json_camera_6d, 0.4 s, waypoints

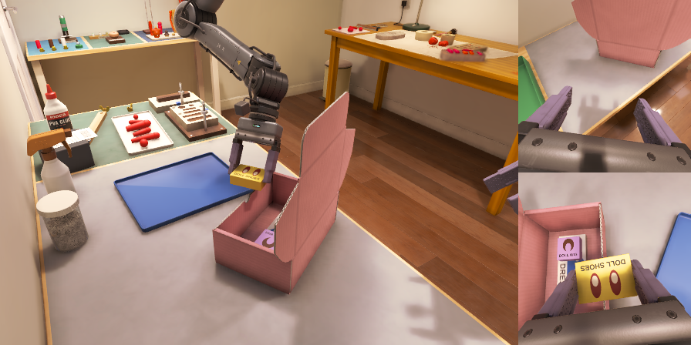R -21 3 838, -22 98 0, -92 -21 34, 76. L 411 33 610, -80 50 32, 21 -26 94, 94. Base. Camera 580, 0 -85 -52
{"right": {"position": [-0.021, 0.003, 0.838], "rotation": [-0.336, -0.075, -0.939, -0.916, -0.205, 0.344], "gripper": 0.076}, "left": {"position": [0.411, 0.033, 0.610], "rotation": [-0.555, -0.825, -0.107, 0.211, -0.264, 0.941], "gripper": 0.094}, "base": [0.000, 0.000, 0.000]}

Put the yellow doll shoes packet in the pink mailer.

{"right": {"position": [0.047, 0.075, 0.815], "rotation": [-0.409, -0.094, -0.908, -0.872, -0.254, 0.419], "gripper": 0.073}, "left": {"position": [0.411, 0.033, 0.609], "rotation": [-0.555, -0.825, -0.107, 0.211, -0.264, 0.941], "gripper": 0.094}, "base": [0.000, 0.001, -0.001]}
